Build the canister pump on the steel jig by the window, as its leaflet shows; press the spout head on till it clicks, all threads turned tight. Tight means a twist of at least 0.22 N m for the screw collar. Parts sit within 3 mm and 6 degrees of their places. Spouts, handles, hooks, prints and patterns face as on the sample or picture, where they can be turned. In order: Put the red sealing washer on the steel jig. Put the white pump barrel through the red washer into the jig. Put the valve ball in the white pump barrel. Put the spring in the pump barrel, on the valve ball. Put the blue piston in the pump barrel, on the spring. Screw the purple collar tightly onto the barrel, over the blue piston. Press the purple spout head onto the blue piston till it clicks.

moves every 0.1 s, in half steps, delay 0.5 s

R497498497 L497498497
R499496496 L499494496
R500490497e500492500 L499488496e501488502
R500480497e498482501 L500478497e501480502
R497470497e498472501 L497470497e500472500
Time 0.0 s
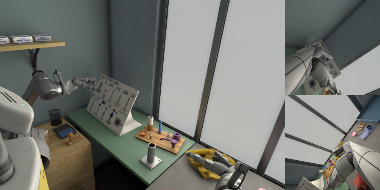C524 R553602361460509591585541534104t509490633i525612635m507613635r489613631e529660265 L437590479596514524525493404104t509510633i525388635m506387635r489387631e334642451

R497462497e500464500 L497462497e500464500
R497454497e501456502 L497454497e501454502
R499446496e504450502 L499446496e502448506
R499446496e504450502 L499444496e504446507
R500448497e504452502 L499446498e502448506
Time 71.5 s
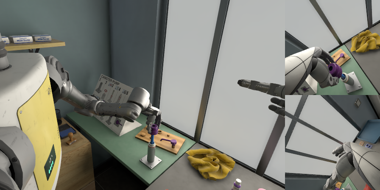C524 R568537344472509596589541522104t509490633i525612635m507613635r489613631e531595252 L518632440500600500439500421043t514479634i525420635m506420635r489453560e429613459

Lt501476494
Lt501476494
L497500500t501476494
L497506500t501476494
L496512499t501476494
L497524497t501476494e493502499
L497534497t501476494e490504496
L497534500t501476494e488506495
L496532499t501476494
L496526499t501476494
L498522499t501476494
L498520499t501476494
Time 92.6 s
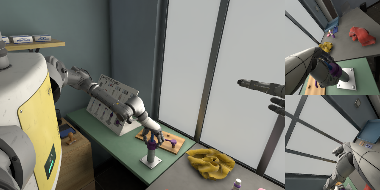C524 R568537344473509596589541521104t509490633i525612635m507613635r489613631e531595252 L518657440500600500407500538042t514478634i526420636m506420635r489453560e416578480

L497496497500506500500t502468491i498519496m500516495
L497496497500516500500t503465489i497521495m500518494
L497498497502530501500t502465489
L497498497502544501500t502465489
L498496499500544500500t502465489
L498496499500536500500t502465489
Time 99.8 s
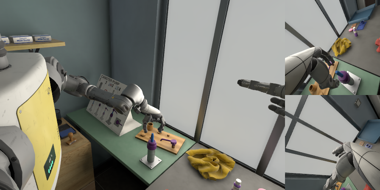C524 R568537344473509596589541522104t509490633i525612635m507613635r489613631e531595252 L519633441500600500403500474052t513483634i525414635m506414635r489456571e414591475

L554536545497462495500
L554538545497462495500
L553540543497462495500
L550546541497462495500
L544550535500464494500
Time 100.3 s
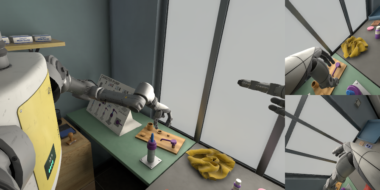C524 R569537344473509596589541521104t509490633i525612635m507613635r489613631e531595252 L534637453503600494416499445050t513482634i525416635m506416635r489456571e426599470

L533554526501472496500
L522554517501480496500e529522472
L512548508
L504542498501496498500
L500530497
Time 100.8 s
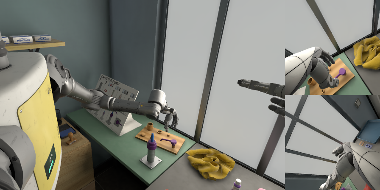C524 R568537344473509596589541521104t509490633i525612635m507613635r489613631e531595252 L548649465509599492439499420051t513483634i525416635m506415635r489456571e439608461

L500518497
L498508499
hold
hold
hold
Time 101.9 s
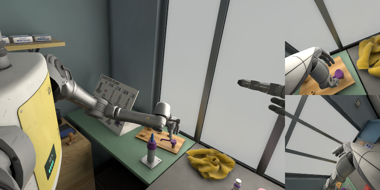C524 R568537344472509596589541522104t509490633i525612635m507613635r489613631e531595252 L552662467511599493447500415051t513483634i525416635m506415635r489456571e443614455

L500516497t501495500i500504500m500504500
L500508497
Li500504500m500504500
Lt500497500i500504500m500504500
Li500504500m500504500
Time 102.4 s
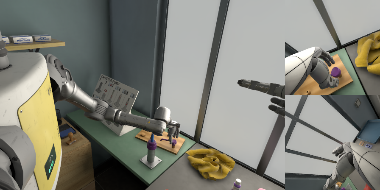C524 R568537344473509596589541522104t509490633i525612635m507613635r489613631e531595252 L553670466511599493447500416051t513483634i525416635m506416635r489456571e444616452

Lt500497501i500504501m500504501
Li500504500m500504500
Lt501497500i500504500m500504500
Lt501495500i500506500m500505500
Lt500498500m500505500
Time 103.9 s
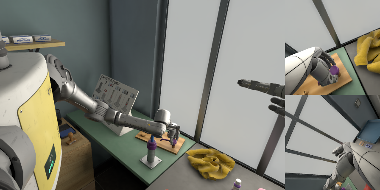C524 R568537344472509596589541522104t509490633i525612635m507613635r489613631e531595252 L553671466511599493446500416029t515472634i526427635m507427635r489456568e444616452

L466432475503538503500t501482495r500499497
L466432473502538504500t501482495
L463434470503538505500t501482495r500499498
L459436467505538504500t501482495r500499499e469446542
L459438467503538503500t501482495e470442540
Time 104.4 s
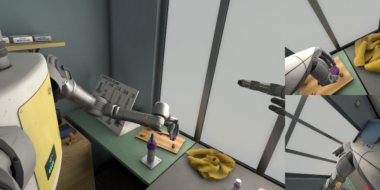C524 R568537344472509596589541522104t509490633i525612635m507613635r489613631e531595252 L550658464509599494435501424029t515472634i526427635m507427635r489455563e438609461

L458438469503538503500t501482495
L458438469503538503500t501483495
L459438467503538503500t501483495
L458438466503538503500t501483495
L455442463503538503500t501483495
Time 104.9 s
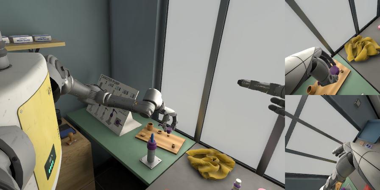C524 R568537344472509596589541522104t509490633i525612635m507613635r489613631e531595252 L540641456504600496413501450029t515472634i526427635m507427635r489454560e429597471

L452454464503538503500t501483495
L454472465502538501500t501483496
L463494473500536500500t501483496
L473512479500536500500t501483496
L479520484500532500500t501482495
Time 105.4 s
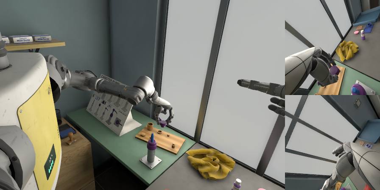C524 R568537344472509596589541522104t509490633i525612635m507613635r489613631e531595252 L529626448501600499402501482029t515472634i526427635m507427635r489454560e420580479

L484520488499526502500t501482495
L488514492499518502500t501482495
L492506493500514500500t501482495
L494500495500524500500t501482496
L495498496500542500500t501482496
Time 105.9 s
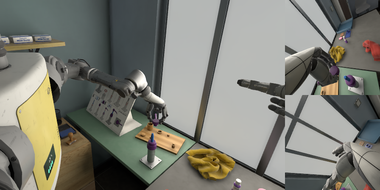C524 R568537344472509596589541522104t509490633i525612635m507613635r489613631e531595252 L520623441501600501401501516029t515472634i526427635m507427635r489454560e413570482

L498498499500566500500t501482496
L500498500500582500500t501482495
L500496500500592500500t501482495
L500496497499594502500t501482495
L500494494499596502500t501483495
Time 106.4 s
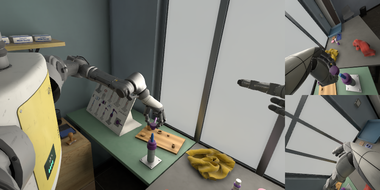C524 R568537344473509596589541522104t509490633i525612635m507613635r489613631e531595252 L518626440500600500407500537029t515472634i526427635m507427635r489454560e414564483

L500494494499596502500t501483495i498510497
L500494494500596503500t501483495
L498496496500596503500t501482495
L498498496502596501500t502482496
L498498496502592501500t502482496
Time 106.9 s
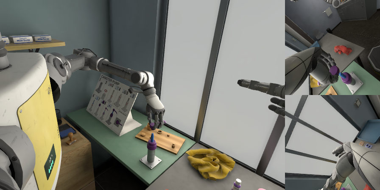C524 R568537344473509596589541521104t509490633i525612635m507613635r489613631e531595252 L518626440501600501458500591029t515472634i526427635m507427635r489454560e428561484

L498498496503576503500t502482496
L497496497503556503500t502482495e555498482
L497496497503530503500t502482495
L498496499502512501500t502482495
Lt501482495
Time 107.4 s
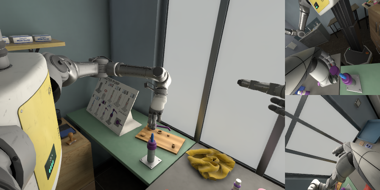C524 R569537344473509596589541521104t509490633i525612635m507613635r489613631e531595252 L518626440501600499550500587029t515473634i526428635m507427635r489454560e449569479

Lt501482495
L497500497t501482495
L497504497t501482495
L497508497t501482495
L497516500500502500500t501482495
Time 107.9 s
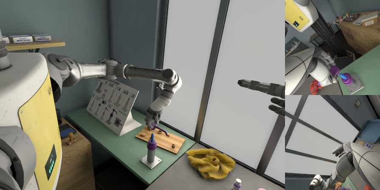C524 R568537344473509596589541522104t509490633i525612635m507613635r489613631e531595252 L518626440500600500571500571029t515473634i526428635m507427635r489454560e456569477

L497524500500504500500t501482495
L496524499502504501500t501482495
L497520497t501482495
L498516499500502500500t501482495
L498512499t501482495
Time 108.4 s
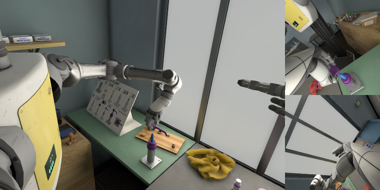C524 R568537344473509596589541522104t509490633i525612635m507613635r489613631e531595252 L518627440500600500571500571029t515473634i526428635m507427635r489454560e456570476

L497508497t501482495
L497506497t501482495
Lt501482496
Lt501482496
Lt501482496
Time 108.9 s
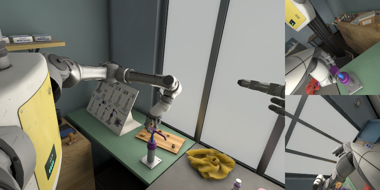C524 R568537344472509596589541522104t509490633i525612635m507613635r489613631e531595252 L518634440499600500573501568029t515473634i526428635m507427635r489454560e456573475

Lt501482496i499509498m500507498
Lt502477494i498511497m500509497
L498506499t504464486i498518494m500516494r500500501
L498508499t505458482i497521492m499519492
L497514497t505457481i497523492m499520491
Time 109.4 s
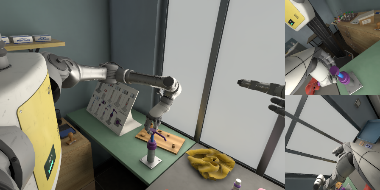C524 R568537344473509596589541522104t509490633i525612635m507613635r489613631e531595252 L518634440499600500573500568029t515473634i525428635m507428635r489454560e456573475

L496520499t505458482
L496522499t505458482r500500499
L496526499t505458481i497521493
L496528499t505457481
L496528499t505457481
Lt505457481m499520492
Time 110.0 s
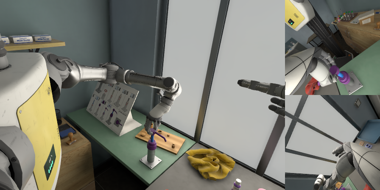C524 R568537344472509596589541522104t509490633i525612635m507613635r489613631e531595252 L518635440500600500573500568027t515471634i526428635m506428634r489454561e457574475

L496522499t505458481
Lt505458481
Lt505458481
L496520499t505461483i496520494m500518493
L496516499t504466487i496517495m500516494
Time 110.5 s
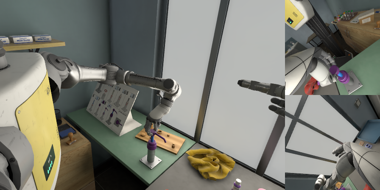C524 R568537344472509596589541522104t509490633i525612635m507613635r489613631e531595252 L518637440500600501573500568027t515471634i527428635m506428634r489454560e457574474

L496512499t502476493i497512497m500511497
L496508499t501491498i500504499m500504499
L496504499t500499500i501500500m500501500
Lt500500499m500500499
L497504497i500499500m500499500
Lt500499500i500499500
Lt500501500i500497500m500497500
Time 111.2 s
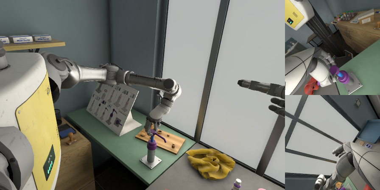C524 R568537344472509596589541522104t509490633i525612635m507613635r489613631e531595252 L518636440500600500573500568028t515472634i526428635m506428634r489454560e457574475

Lt499507500i500492500m500492500r500501503
Lt498511500i499490500m500487500r500502506
Lt499508501i499493500m500492501r500502508
Lt499503501m501497501r500502507
L498496499r500501505
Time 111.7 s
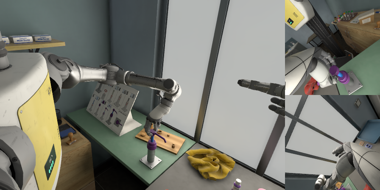C524 R568537344473509596589541522104t509490633i525612635m507613635r489613631e531595252 L518637440499600500573500568034t514475633i527425635m506425634r489454560e457575475

L498486499t500498500
L496472499500498500500t500501500i500498500m500499500r500500502
L492458501502494501500t499504500i500495500m500495500
L483450504502488501500t499505500i500494500
L472450510502476504500m500496500e473464519
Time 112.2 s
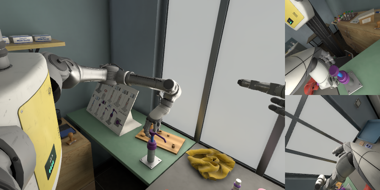C524 R568537344473509596589541522104t509490633i525612635m507613635r489613631e531595252 L518637440499600500573501568051t513483634i526416635m507416635r489457570e456575474

L463456515502466507500e459462523
L457458519503462508500e455462522
L457460519503462508500e450460520
L457460519502462507500
L459460517502462507500
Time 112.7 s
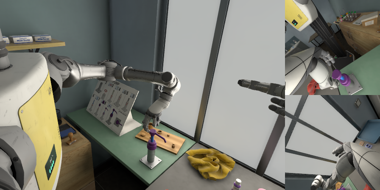C524 R569537344472509596589541522104t509490633i525612635m507613635r489613631e531595252 L515627441498600501566501575060t512487634i526411635m507411635r489457571e452568478

L459460517502464507500
L460462515502466507500
L466466515503470505500
L472474510503476505500
L482482505502484504500
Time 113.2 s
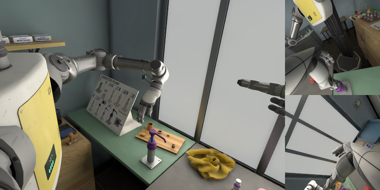C524 R568537344472509596589541522104t509490633i525612635m507613635r489613631e531595252 L504616446491600502536501593061t512487634i526410635m507410635r489457571e437556484

L487488502500490503500
hold
hold
L497498497500500500500
hold
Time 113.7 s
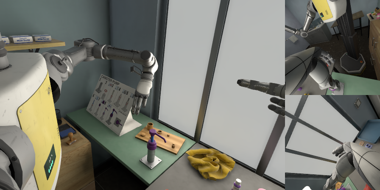C524 R568537344472509596589541522104t509490633i525612635m507613635r489613631e531595252 L496609450486599502512500599061t512487634i526410635m507410635r489457571e425545485

hold
L500498497
hold
hold
hold
hold
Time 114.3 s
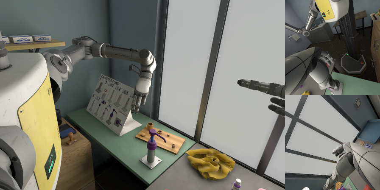C524 R568537344472509596589541522104t509490633i525612635m507613635r489613631e531595252 L495608451485599501510500600061t512487634i526410635m507410635r489457571e424544485

hold
hold
hold
hold
hold
hold
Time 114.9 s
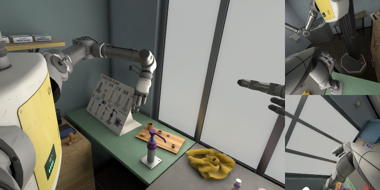C524 R568537344472509596589541522104t509490633i525612635m507613635r489613631e531595252 L495608451485599501510500600061t512487634i526410635m507410635r489457571e424544485

hold
hold
hold
hold
hold
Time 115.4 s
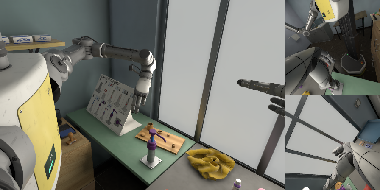C524 R568537344473509596589541522104t509490633i525612635m507613635r489613631e531595252 L495608451485599501510500600061t512487634i526410635m507410635r489457571e424544485

done
